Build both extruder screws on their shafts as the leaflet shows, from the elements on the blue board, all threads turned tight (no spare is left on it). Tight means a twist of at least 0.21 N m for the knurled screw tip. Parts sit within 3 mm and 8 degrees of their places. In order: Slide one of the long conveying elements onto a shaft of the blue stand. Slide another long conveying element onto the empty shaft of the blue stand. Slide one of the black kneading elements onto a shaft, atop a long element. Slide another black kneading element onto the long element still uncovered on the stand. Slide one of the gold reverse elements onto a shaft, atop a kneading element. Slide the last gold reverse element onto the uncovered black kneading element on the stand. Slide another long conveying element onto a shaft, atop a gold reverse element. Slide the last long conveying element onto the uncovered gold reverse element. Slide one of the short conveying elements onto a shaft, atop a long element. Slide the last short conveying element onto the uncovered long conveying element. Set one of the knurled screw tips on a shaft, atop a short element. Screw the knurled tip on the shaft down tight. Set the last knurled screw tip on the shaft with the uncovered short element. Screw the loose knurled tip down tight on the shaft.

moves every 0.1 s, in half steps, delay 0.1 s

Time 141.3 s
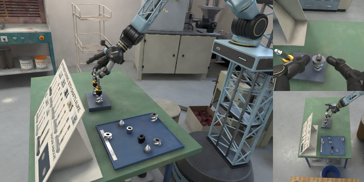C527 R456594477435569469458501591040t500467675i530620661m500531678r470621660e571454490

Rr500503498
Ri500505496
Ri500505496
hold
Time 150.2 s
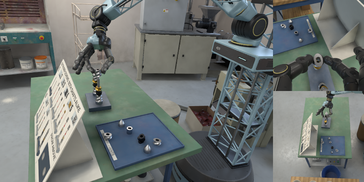C527 R463580457505575434400500493024t500475675i530595677m500522678r470595676e559470493

R500516502
R500518502
R502524500
R500530500
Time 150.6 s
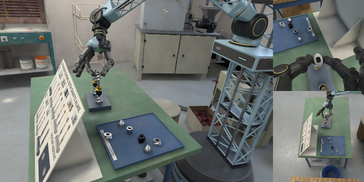C527 R462583457505575434400500493024t500475675i530595677m500522678r470595676e557472493

R500536500
R500540500
R500534500
R500524500
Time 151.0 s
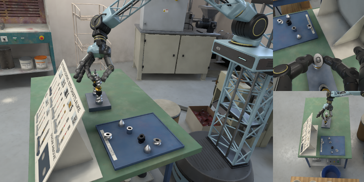C527 R463591457505574433400500493024t500475675i530595677m500522678r470595676e555476492

R500516500
R500512498
hold
Rt500507498m500489497
